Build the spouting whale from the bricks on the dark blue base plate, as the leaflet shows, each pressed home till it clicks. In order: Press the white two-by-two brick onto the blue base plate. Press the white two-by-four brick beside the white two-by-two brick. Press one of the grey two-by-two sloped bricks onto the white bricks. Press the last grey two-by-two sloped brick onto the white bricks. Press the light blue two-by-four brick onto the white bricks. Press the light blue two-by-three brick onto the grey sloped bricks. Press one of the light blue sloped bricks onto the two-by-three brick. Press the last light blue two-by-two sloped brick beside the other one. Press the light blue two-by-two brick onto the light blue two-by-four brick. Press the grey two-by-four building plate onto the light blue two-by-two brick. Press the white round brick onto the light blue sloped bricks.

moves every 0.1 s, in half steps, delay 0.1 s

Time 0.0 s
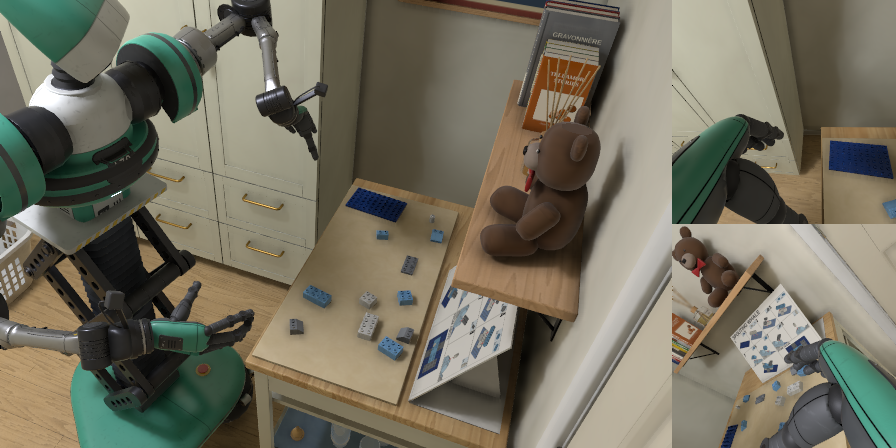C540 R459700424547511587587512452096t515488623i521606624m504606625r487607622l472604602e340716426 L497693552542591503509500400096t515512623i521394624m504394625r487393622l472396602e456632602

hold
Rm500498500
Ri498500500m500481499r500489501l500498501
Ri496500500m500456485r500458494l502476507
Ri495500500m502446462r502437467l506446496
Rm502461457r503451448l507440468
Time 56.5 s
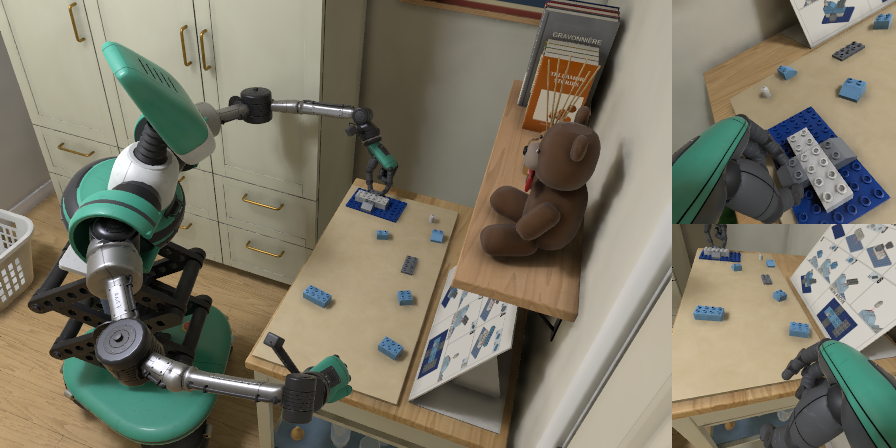C540 R502742411473589537580499560036t515512624i515582626m506543574r490540566l478539559e420712405 L545755589485595473414501552013t518472624i515433625m507455563r490457556l478458551e451717638

L498508499
L500512500500498500500
L500518500t501461482
L500524500500500500500
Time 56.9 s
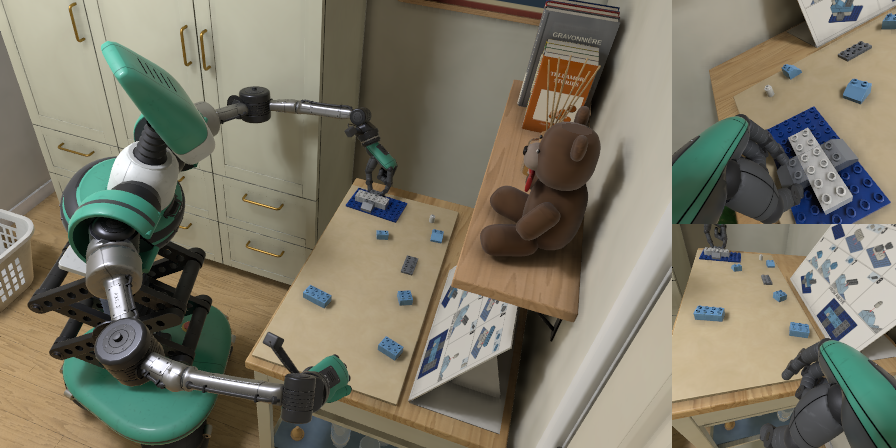C540 R502741411473589537580499560036t515512624i515582626m506543574r490540566l478539559e420712405 L545756589487595472412501548013t518472624i515433625m507455563r490457556l478458551e450717638

L500530500500500500500
L500528500500500500500
L500528500t503460481
hold
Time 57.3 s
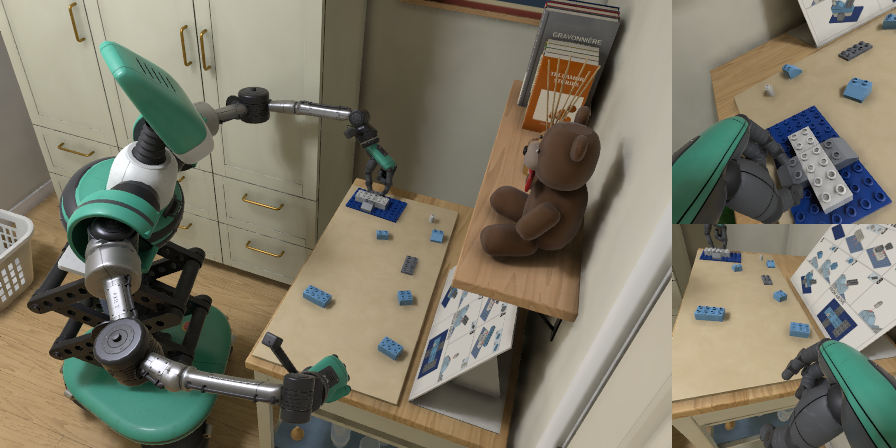C540 R501741411473589537580499560036t515512624i515582626m506543574r490540566l478539559e420712405 L545757589488595472412503548013t518472624i516433625m507455563r490457556l478458551e450717639

L500528500
hold
L500526500t501469488i505530488
L500518500t500489497i501511497
L500508500t500501500i501499500
L500504500i501499500
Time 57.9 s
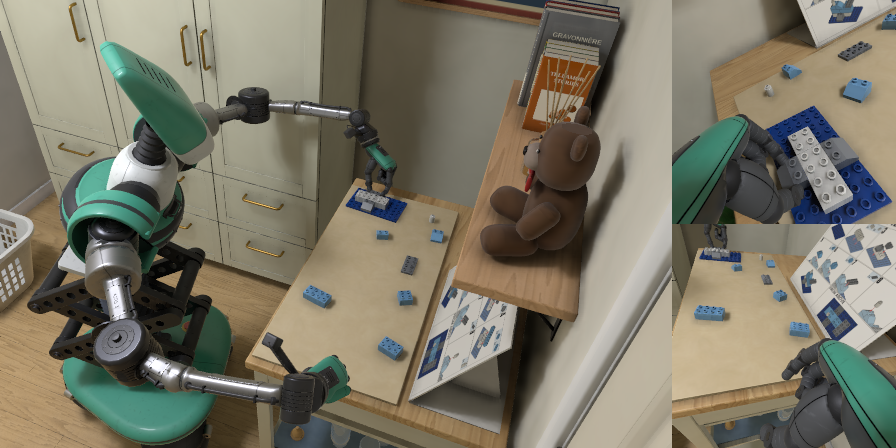C540 R502742411473589537580499560036t515512624i515582626m506543574r490540566l478539559e420713405 L545757589487595472412502548015t518474624i515432625m507455563r490457556l478458551e450717638

L500498500t500501500i501498500
Lt500501500i500498500
L498492499t499506499i500494500m500500502r500501501l500501501
L496480491498500499500t498512500i500489501m500501506r500500503l501502504e499488502
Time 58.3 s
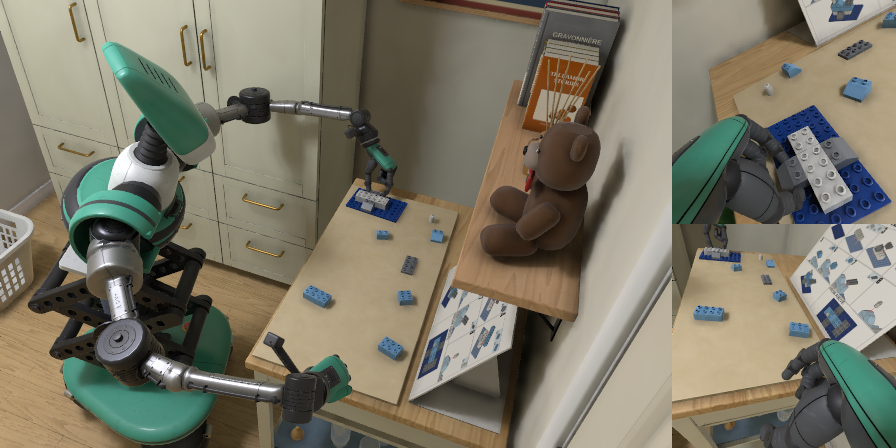C540 R502741411473589537580499560036t515512624i515582626m506543574r490540566l478539559e420712405 L544756589487595472412502548020t518477624i516428625m507455563r490457556l478458551e450717639

L493466478497500501500t498515500i500484500r500501504l500501503e499484502
L480462447493500505500t498516500i499483500m500500506l501502505e503488499
L468468418487502507500t499516500i500483500m500500505r500503504l500500503e504494497
L463476402485502508500i500490500m499500504r500502504l500500502
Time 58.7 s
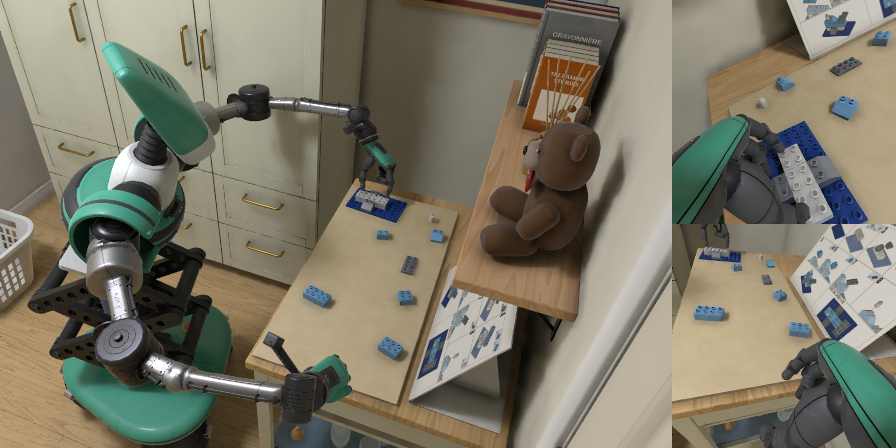C540 R502741411473589537580499560036t515512624i515582626m506543574r490540566l478539559e420712405 L541749578484593467412502548050t516497624i515407626m507456571r490459561l478460557e450715639

L460484398485502508500i500497500m499500503l500500502
L459492396486502511500r500500502
L461496397486502511500m500500501r500500502
L461500397484504510500e518504482
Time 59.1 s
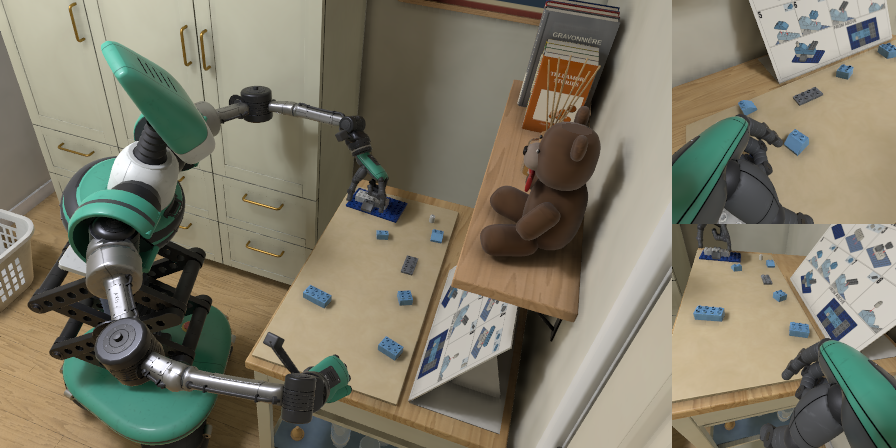C540 R502742411473589537580499560036t515512624i515582626m506543574r490540566l478539559e420712405 L532747556478588458413501549057t516502624i515403625m506456574r490460565l478460558e453716636

L461500397484502510500r500499501l501500501
L460500398485502508500
L458504398486502509500l501501501
L461506397486502511500
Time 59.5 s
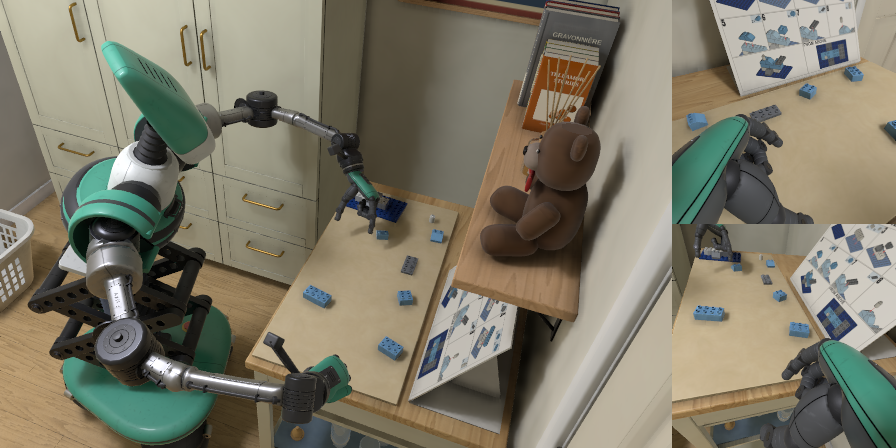C540 R502741411473589537580499560036t515512624i515582626m506543574r490540566l478539559e420712405 L524747534472582450414501551057t516503624i515404625m506456574r490460566l479460559e457718631

L461506397484502510500e527510465
L461508397485502508500
L458508398486502509500
L458510398486502509500
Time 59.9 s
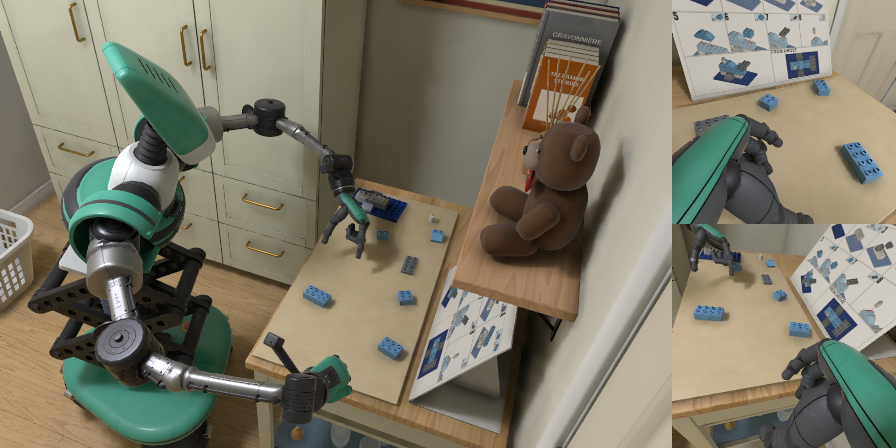C540 R502742411473589537580499560036t515512624i515582626m506543574r490540566l478539559e420712405 L515748511465574442415501552057t516502624i515404625m506456574r490460566l479461560e464720622

L463512402486500509500e526514450
L470512426489500508500e518508460
L481508454
L490506479497500501500
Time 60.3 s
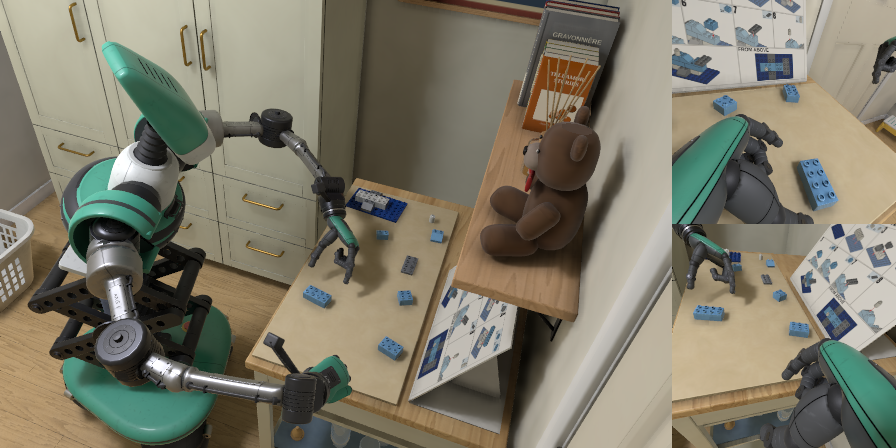C540 R502741411473589537580499560036t515512624i515582626m506543574r490540566l478539559e420712405 L509751495461567437415500553057t516502624i515404625m506456574r490460566l479461560e468723614

hold
hold
hold
L493510487500502500500t499493500i500505500
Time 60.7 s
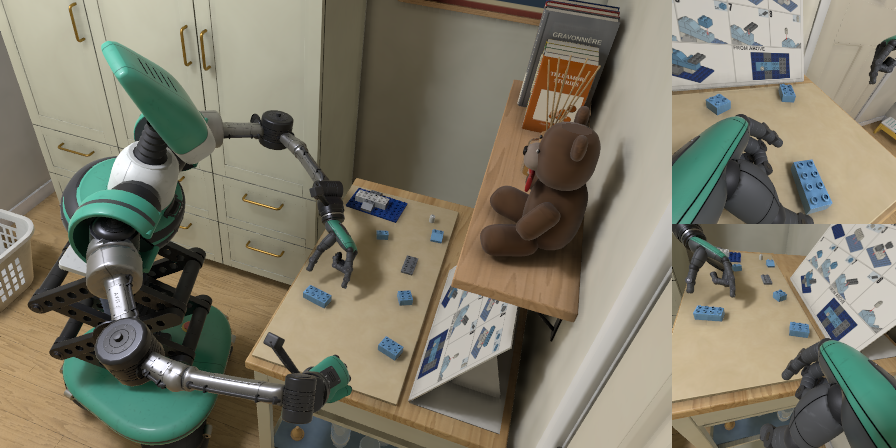C540 R502742411473589537580499560036t515512624i515582626m506543574r490540566l478539559e420712405 L509751494461567437415500553057t516503624i515404625m506456574r490460566l479461560e468723613

L489524474500504500500
L484532469t500493500i500504500
L482528473t500494500i500504500
L485522481t500494500i500504500
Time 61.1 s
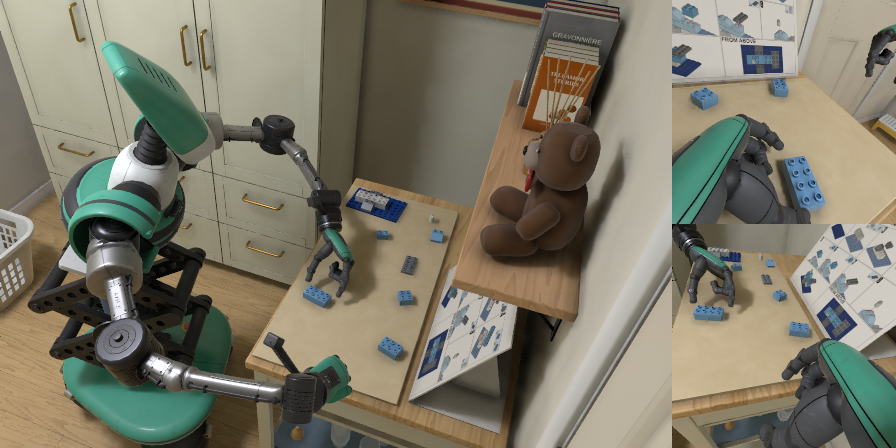C540 R502742411473589537580499560036t515512624i515582626m506543574r490540566l478539559e420712405 L506757488460567438416500554046t515494624i515410626m506456574r490460566l479461560e469726609

L491514486t500494500i500504500
L496506494t500501500i500504500
Lt500502500i500504500
Lt500499500i500501500
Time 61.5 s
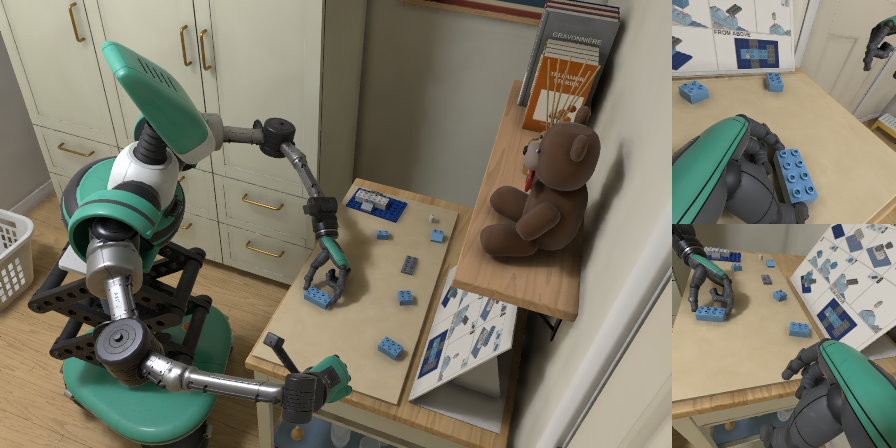C540 R502742411473589537580499560036t515512624i515582626m506543574r490540566l478539559e420712405 L505758487460567437416500554041t515492624i515414626m506456574r490460566l479461560e469726608

Lt501481499i501516499m500500498r500500499l500500499
Lt502465494i503532495m500500497r500500497l500500497
Lt504455487i505543488m500500497l501500497
Lm500500497r500500497
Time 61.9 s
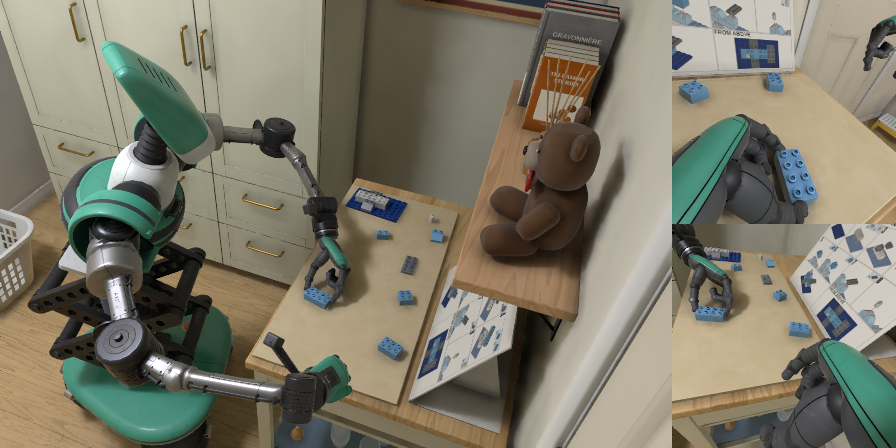C540 R502742411473589537580499560036t515512624i515582626m506543574r490540566l478539559e420712405 L505758487460567437416500554036t515488624i518416626m506456571r490460563l479461557e469726608

Lt504456486i503544486m500500497r500500497l501499497
L500498500t505457487i499545486m500500497
L500486500t507457486m500500497r500500497l500500498
L501474503t514458486i482543485m500500497r500499497l500500498
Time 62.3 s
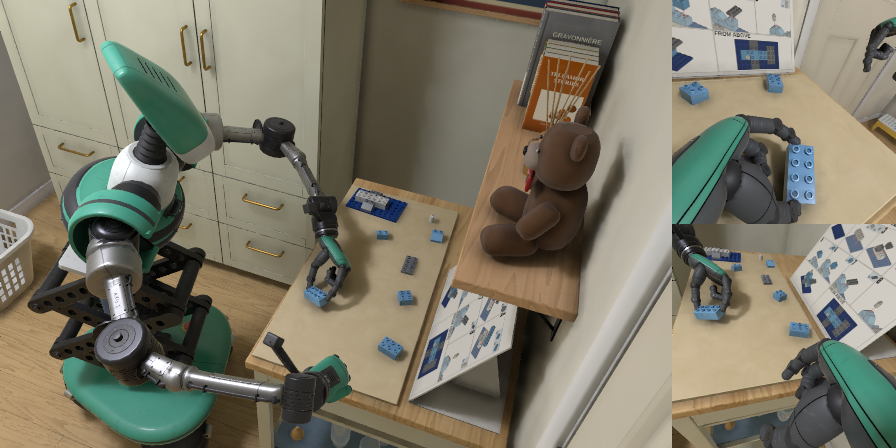C540 R502742411473589537580499560036t515512624i515582626m506543574r490540566l478539559e420712405 L504757487460567438416500554032t507485623i535419626m506456568r490460560l479460554e469726608

L505454507t518458487i486545484m500500497l500500498
L506440514t519458486i492546484m501500497r500499498l500499498e503472513
L510440525t510457486i503545487r500499498e499472520
L512450533t500457486i507543488m500499498l500499499e495480522
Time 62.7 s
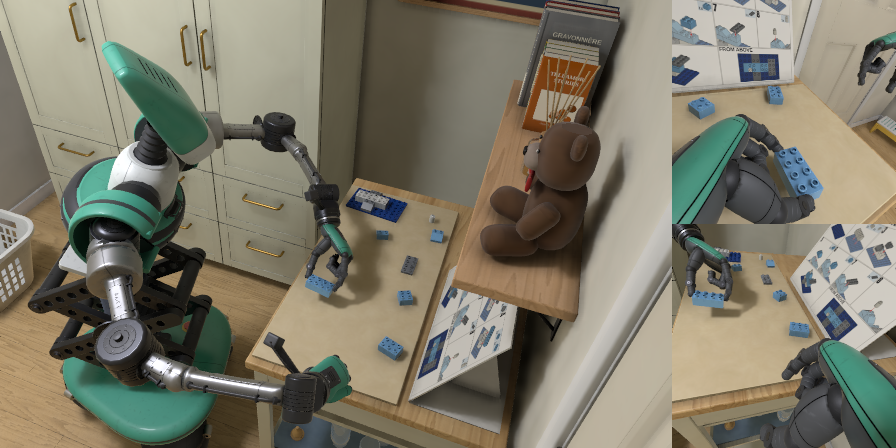C540 R502742411473589537580499560036t515512624i515582626m506543574r490540566l478539559e420713405 L506747490460567437416500554035t528487624i512417625m507456564r490459557l479459552e470721611

L516464535t495457487r499499499l500499499e491488522
L511480531t494457487r499499499
L509490518
Li499546486r500499499
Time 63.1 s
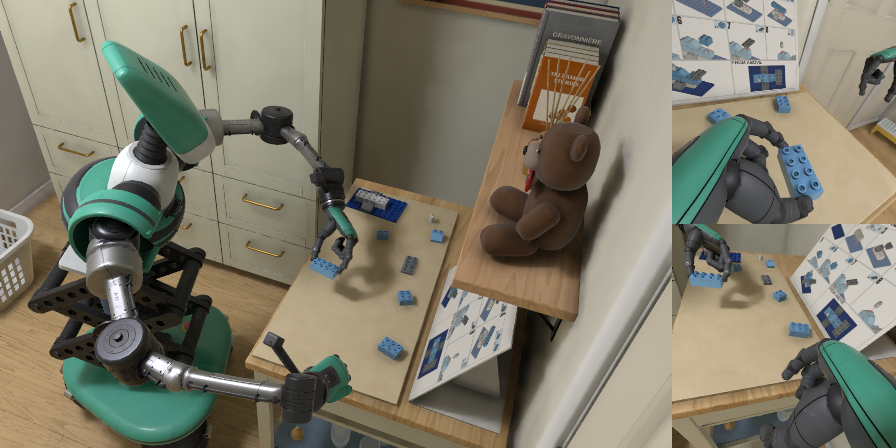C540 R502741411473589537580499560036t515512624i515582626m506543574r490540566l478539559e420712405 L508741496460567437416500554036t519487625i522415626m506455563r490458556l478459551e468719615

hold
hold
B500500501
B504498510
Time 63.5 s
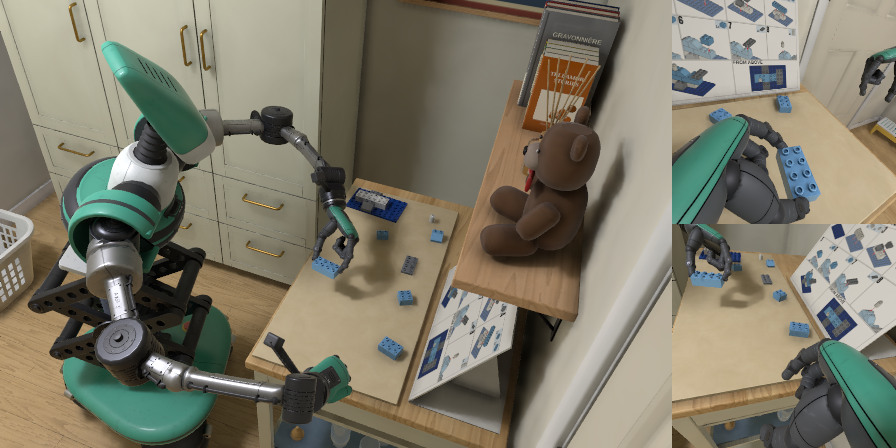C540 R502742411473589537580499560036t515512624i515582626m506543574r490540566l478539559e420712405 L509741496460567437416500554036t518486625i519415625m506455563r490457556l478458551e468719615

B512495526
B520493542
B526491554
Lt505457486 B529490560
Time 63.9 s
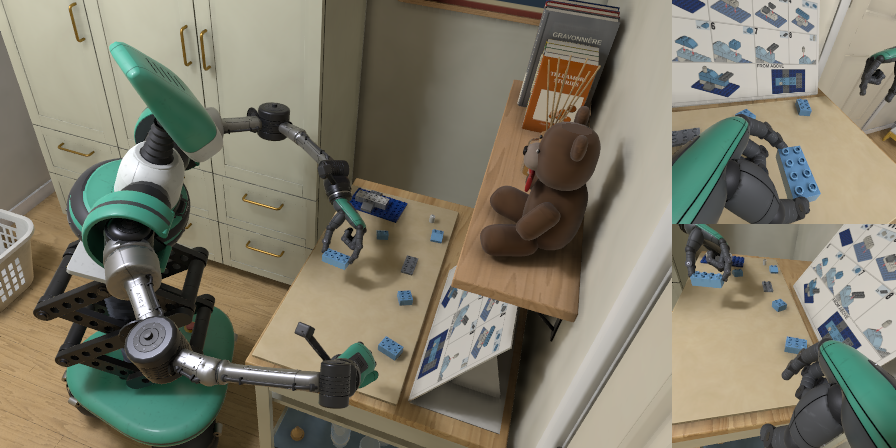C540 R522742423469589534573499568036t515512624i515582626m506543574r490540566l478539559e441712408 L519742508467567433410500544036t518486625i519415625m506455563r490457556l478458551e465720622

L499498502 B528490559
B524491552
B518493540
B510496522
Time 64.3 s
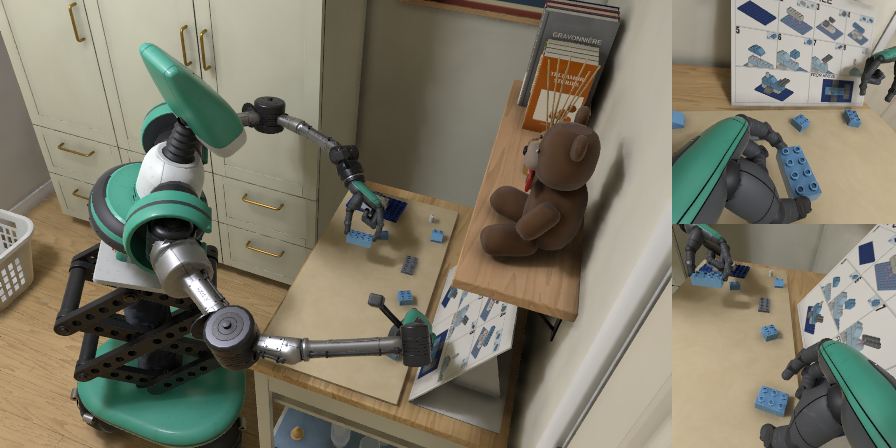C540 R547742443464589528562500579036t515512624i515582626m506543574r490540566l478539559e469712415 L531742527477567429405500530036t520487625i519415625m506455563r490457556l478458551e460719630

hold
hold
hold
hold
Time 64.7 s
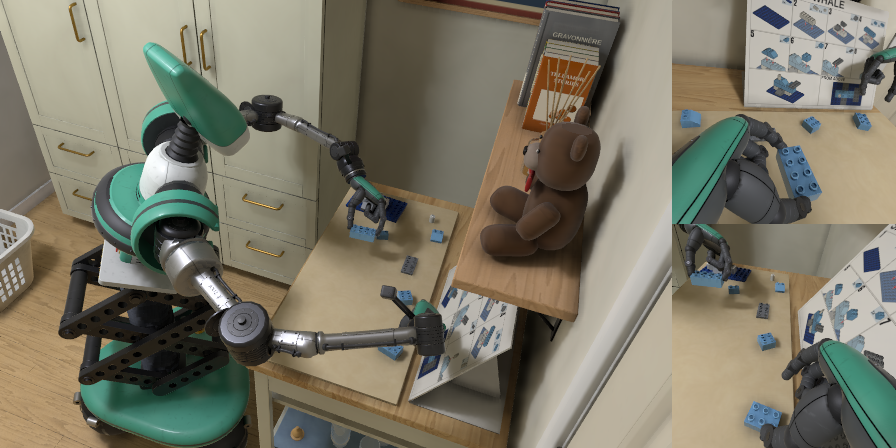C540 R548741445464589528561499580036t515512624i515582626m506543574r490540566l478539559e471712416 L531741528478567429404500529036t520487625i519415625m506455563r490457556l478458551e460719631

R503504499 L503500504
R506514496 L506500519500502500500
R510526494 L514500543500504500500
R509534496 L525504574501506498500
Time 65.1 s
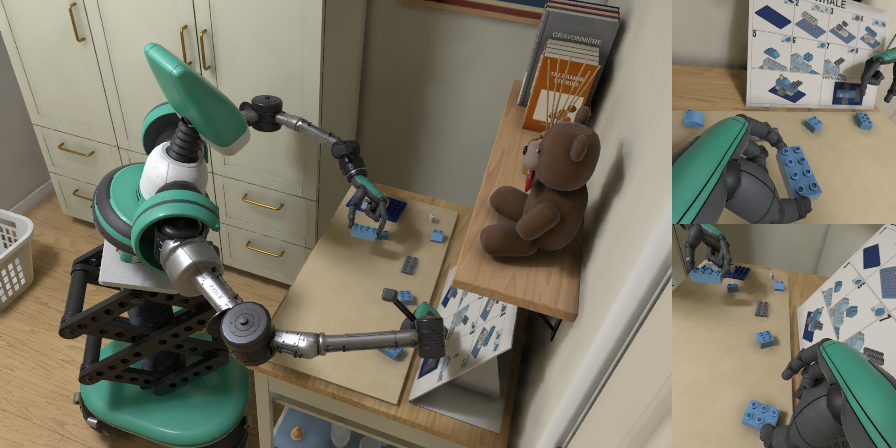C540 R549744444464589528561499580036t515512624i515582626m506543574r490540566l478539559e472713417 L533742532477567429405500530036t520487625i519415625m506455563r490457556l478458551e459721632

R504532500499502502500 L535506594503508499500
R500518500 L538508605502510501500
R498504499498500499500 L535508606502510501500e493506505
L535510606503510499500t502457486e500502500
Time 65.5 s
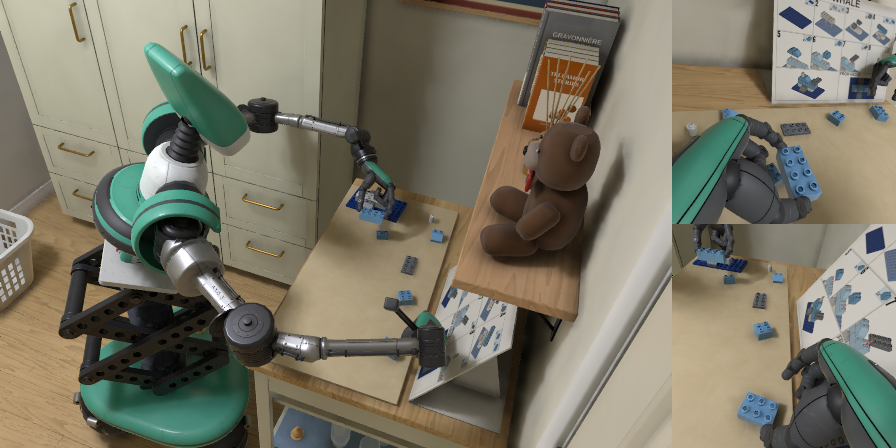C540 R550749443464589528561500579036t515512624i515582626m506543574r490540566l478539559e472714417 L540743554473568432407499537036t520487625i519415625m506455563r490457556l478458551e456723634

L538512605501510498500e506500492
L538520605501510498500
L536522597503510499500
L524524571
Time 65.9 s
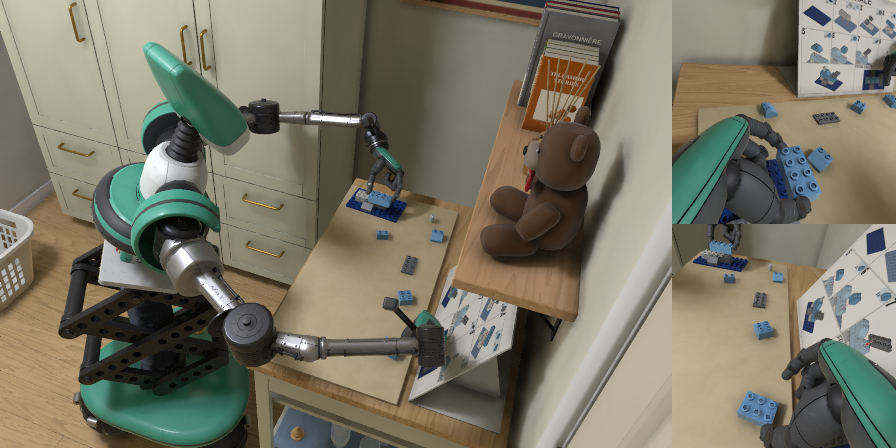C540 R550749443464589527561500579036t515512624i515582626m506543574r490540566l478539559e472714417 L547747576468569434410500543036t520487624i519415625m506455563r490457556l478458551e459724631

L514522539503504499500
L505514516
L500504504
hold
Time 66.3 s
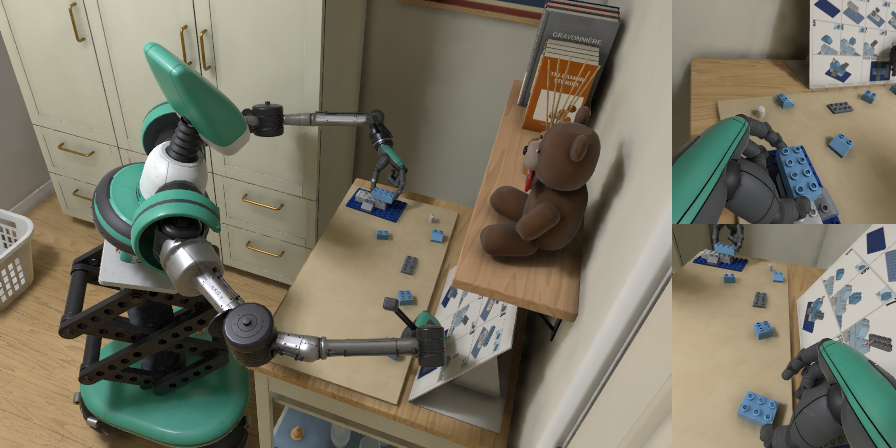C540 R550749443464589527561500579036t515512624i515582626m506543574r490540566l478539559e472714417 L549750581467569436411500545036t520487624i519415625m506455563r490457556l478458551e461724629

hold
R491518504t500503500i500497500 L498502499503500499500
R484536510500502500500t500505500i500495500 L499506497
R481542511 L499508497503500499500
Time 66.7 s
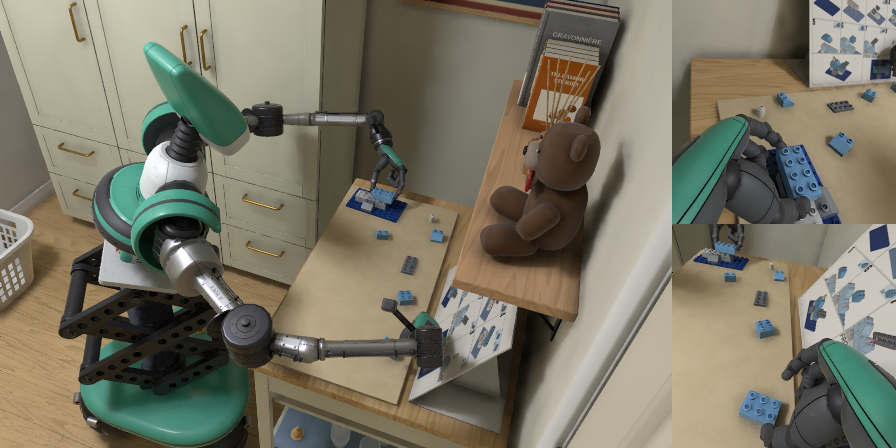C540 R548753444464589527561500579032t515514624i515579626m506543574r490540566l478539559e470715416 L549751581468570437411499545036t520487624i519415625m506455563r490457556l478458551e460724629

R483536511t500504500i500495500 L498508499
R488528510t500504500i500495500
R492518507i500495500
R496508503t500504500i500495500
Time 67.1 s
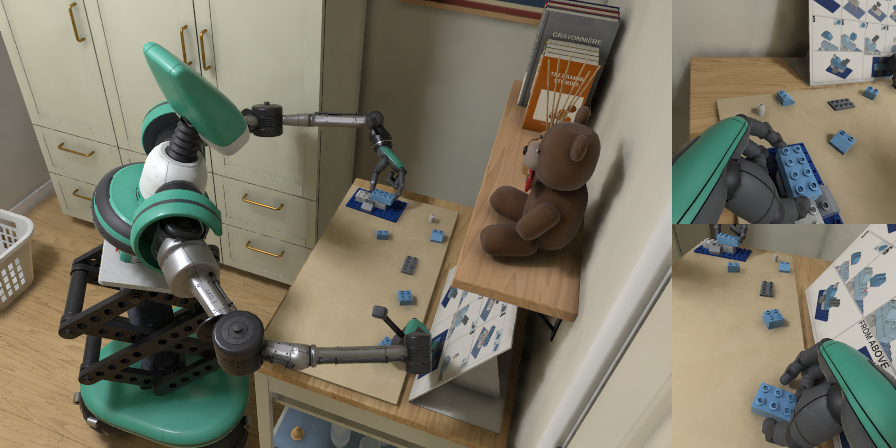C540 R545759446464589528562500579025t515519624i516573626m506543574r490540566l478539559e467716414 L549752581468571437411500545036t520487624i519415625m506455563r490457556l478458551e460724629

Rt500504500i500495500
Rt499504500i499495500
Rt499504500i499495500
Rt500504500i500494500
